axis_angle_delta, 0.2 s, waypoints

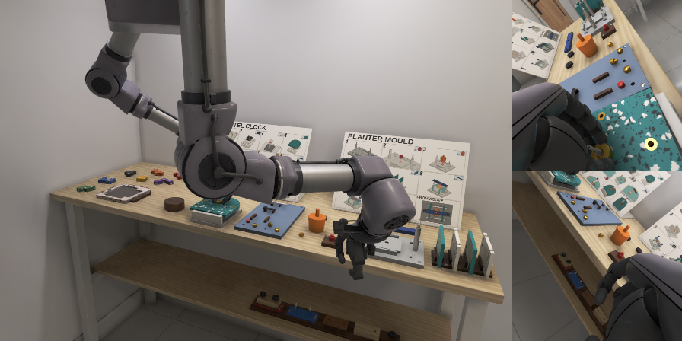R 359 -155 85, -1 2 -100, 30 95 2, 20, tips 15 22 108, 23 71 110, 5 43 74, -11 40 66, -27 38 59. L 220 403 57, 0 0 -100, -88 48 0, 15, tips 17 -32 123, 22 -63 125, 5 -63 125, -12 -43 56, -28 -40 51. Base. Camera -83 -730 511, 34 89 -28, 94 -35 2

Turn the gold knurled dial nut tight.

right position: -0.1 -0.1 0.0; rotation: 0.68 -0.47 -0.57 0.9; gripper: 2.0; thumb: 0.0 0.0 0.0; index: 0.0 0.0 0.0; middle: 0.0 0.0 0.0; ring: 0.0 0.0 -0.1; little: 0.0 0.0 0.0
left position: 0.0 0.0 0.0; rotation: -0.05 -0.01 -1.00 9.0; gripper: 0.0; thumb: -0.4 -3.0 -1.3; index: -0.1 1.7 -0.5; middle: 0.0 1.6 -0.8; ring: 0.0 0.0 0.0; little: 0.0 0.1 0.0
base: 0.0 0.0 0.0
